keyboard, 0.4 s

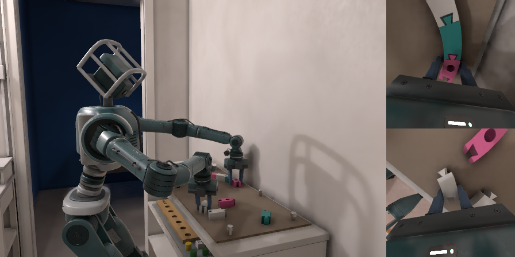R 45 481 1158, 6 97 22, 97 0 -25, 33. L 217 484 1486, 0 100 0, 97 0 25, 44. Base. Camera 512, 0 14 99, 100 0 0

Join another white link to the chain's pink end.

R> r14 x11 L> r11
